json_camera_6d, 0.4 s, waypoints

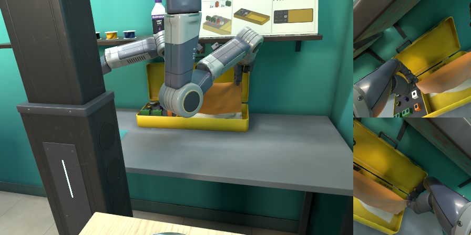R 240 -147 1010, 5 78 62, 21 -62 76, 0, tips 14 34 124, 22 46 124, 6 48 125, -10 43 56, -22 41 51. L 39 -153 1059, 18 79 59, -21 62 -76, 0, tips 11 -41 122, 24 -46 124, 6 -52 123, -10 -43 56, -22 -42 51. Base. Camera 480, -6 -92 -39
{"right": {"position": [0.240, -0.147, 1.010], "rotation": [-0.977, -0.094, 0.190, 0.207, -0.617, 0.759], "gripper": 0.000, "thumb": [0.014, 0.034, 0.124], "index": [0.022, 0.046, 0.124], "middle": [0.006, 0.048, 0.125], "ring": [-0.010, 0.043, 0.056], "little": [-0.022, 0.041, 0.051]}, "left": {"position": [0.039, -0.153, 1.059], "rotation": [0.962, -0.011, -0.275, -0.209, 0.618, -0.757], "gripper": 0.000, "thumb": [0.011, -0.041, 0.122], "index": [0.024, -0.046, 0.124], "middle": [0.006, -0.052, 0.123], "ring": [-0.010, -0.043, 0.056], "little": [-0.022, -0.042, 0.051]}, "base": [0.000, 0.000, 0.000]}

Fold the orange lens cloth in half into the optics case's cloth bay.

{"right": {"position": [0.241, -0.147, 1.010], "rotation": [-0.977, -0.094, 0.190, 0.207, -0.617, 0.759], "gripper": 0.000, "thumb": [0.016, 0.052, 0.118], "index": [0.021, 0.041, 0.121], "middle": [0.005, 0.040, 0.121], "ring": [-0.010, 0.043, 0.056], "little": [-0.021, 0.041, 0.051]}, "left": {"position": [0.039, -0.153, 1.058], "rotation": [0.962, -0.011, -0.274, -0.209, 0.618, -0.758], "gripper": 0.000, "thumb": [0.016, -0.051, 0.119], "index": [0.020, -0.038, 0.121], "middle": [0.006, -0.052, 0.122], "ring": [-0.010, -0.043, 0.056], "little": [-0.021, -0.042, 0.051]}, "base": [0.000, 0.000, 0.000]}
